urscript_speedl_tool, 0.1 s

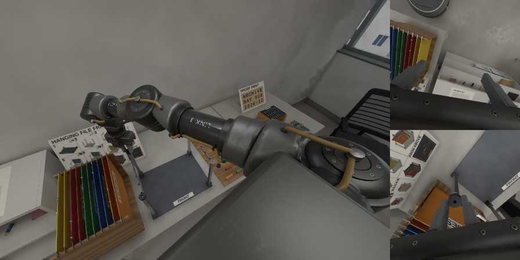R -325 596 424, 0 100 0, 99 0 -14, 25. L -569 338 -70, 0 100 0, -79 0 -62, 110. Base. Head -38 47. Camera 873, 0 73 68, 100 0 0

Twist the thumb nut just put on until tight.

speedl(in_tool([0.000, 0.000, 0.000, 0.00, 0.00, 2.05]), a=5) # right
rq_move(223) # right
speedl(in_tool([0.000, 0.000, 0.000, 0.00, 0.00, 0.00]), a=5) # left
rq_move(0) # left
set_base([0.000, 0.000, 0.00])
set_head([0.00, 0.00])
